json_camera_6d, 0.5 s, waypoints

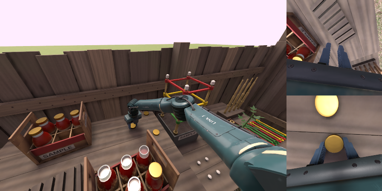R -77 223 710, -9 80 60, 82 -28 50, 45. L -429 181 253, 0 87 50, -34 47 -82, 20. Base. Camera 564, 0 -87 -50
{"right": {"position": [-0.077, 0.223, 0.710], "rotation": [-0.566, -0.531, 0.630, 0.820, -0.283, 0.497], "gripper": 0.045}, "left": {"position": [-0.429, 0.181, 0.253], "rotation": [0.942, 0.167, -0.290, -0.335, 0.471, -0.816], "gripper": 0.020}, "base": [0.000, 0.000, 0.000]}

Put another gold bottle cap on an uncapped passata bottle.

{"right": {"position": [-0.078, 0.134, 0.659], "rotation": [-0.573, -0.529, 0.626, 0.815, -0.290, 0.501], "gripper": 0.035}, "left": {"position": [-0.429, 0.181, 0.253], "rotation": [0.942, 0.167, -0.290, -0.335, 0.471, -0.816], "gripper": 0.020}, "base": [0.000, 0.000, 0.000]}
